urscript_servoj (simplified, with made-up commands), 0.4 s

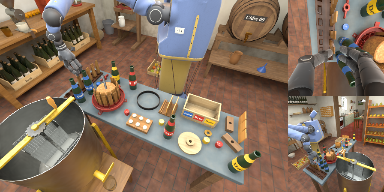R joints 4 115 -22 104 -62 28 30, 520 -746 184, 4 17 -98, 26 95 17, 19, tips 0 -22 177, 15 20 178, -15 20 178. Torso joints 609. Base. Camera 1216 -144 824, -65 -10 -75, -17 99 1
servoj([0.0660, 2.0072, -0.3769, 1.8181, -1.0816, 0.4969, 0.5247])
rq_move(223)
set_thumb([0.000, -0.022, 0.177])
set_index([0.015, 0.020, 0.178])
set_middle([-0.015, 0.020, 0.178])
set_torso([0.609])
set_base([0.000, 0.000, 0.0000])

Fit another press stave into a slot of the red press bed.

servoj([0.0772, 1.9964, -0.3920, 1.8213, -1.0720, 0.4799, 0.5315])
